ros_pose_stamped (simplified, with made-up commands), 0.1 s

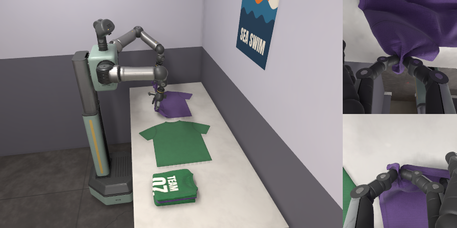R 407 -6 875, -26 1 -97, 0 100 1, 2, tips 0 -12 143, 23 78 145, 0 8 144, -23 77 145. L 423 289 974, -27 0 -96, 1 -100 0, 3, tips 0 12 144, 23 -88 140, 0 -8 145, -23 -91 139. Base. Camera 278 -1762 1939, 12 83 -54, 99 -15 -1
right_pose: {position: {x: 0.4066, y: -0.0055, z: 0.8750}, orientation: {x: 0.001, y: -0.991, z: -0.004, w: 0.132}}
right_gripper: {position: 0.0018}
right_thumb: {thumb_x: 0.0000, thumb_y: -0.0118, thumb_z: 0.1432}
right_index: {index_x: 0.0230, index_y: 0.0779, index_z: 0.1451}
right_middle: {middle_x: 0.0000, middle_y: 0.0077, middle_z: 0.1443}
right_ring: {ring_x: -0.0230, ring_y: 0.0773, ring_z: 0.1454}
left_pose: {position: {x: 0.4235, y: 0.2890, z: 0.9740}, orientation: {x: -0.991, y: -0.003, z: 0.137, w: 0.002}}
left_gripper: {position: 0.0026}
left_thumb: {thumb_x: 0.0000, thumb_y: 0.0120, thumb_z: 0.1442}
left_index: {index_x: 0.0230, index_y: -0.0879, index_z: 0.1398}
left_middle: {middle_x: 0.0000, middle_y: -0.0083, middle_z: 0.1449}
left_ring: {ring_x: -0.0230, ring_y: -0.0910, ring_z: 0.1387}
base: {forward: 0.0000, left: 0.0000, turn_left: 0.000}

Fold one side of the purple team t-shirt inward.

right_pose: {position: {x: 0.3978, y: -0.0057, z: 0.8685}, orientation: {x: 0.001, y: -0.992, z: -0.005, w: 0.122}}
right_gripper: {position: 0.0005}
right_thumb: {thumb_x: 0.0000, thumb_y: -0.0072, thumb_z: 0.1419}
right_index: {index_x: 0.0230, index_y: 0.0783, index_z: 0.1448}
right_middle: {middle_x: 0.0000, middle_y: -0.0001, middle_z: 0.1412}
right_ring: {ring_x: -0.0230, ring_y: 0.0777, ring_z: 0.1453}
left_pose: {position: {x: 0.4039, y: 0.2882, z: 0.9622}, orientation: {x: -0.992, y: -0.002, z: 0.124, w: 0.001}}
left_gripper: {position: 0.0000}
left_thumb: {thumb_x: 0.0000, thumb_y: 0.0098, thumb_z: 0.1434}
left_index: {index_x: 0.0230, index_y: -0.0870, index_z: 0.1401}
left_middle: {middle_x: 0.0000, middle_y: -0.0063, middle_z: 0.1444}
left_ring: {ring_x: -0.0230, ring_y: -0.0936, ring_z: 0.1366}
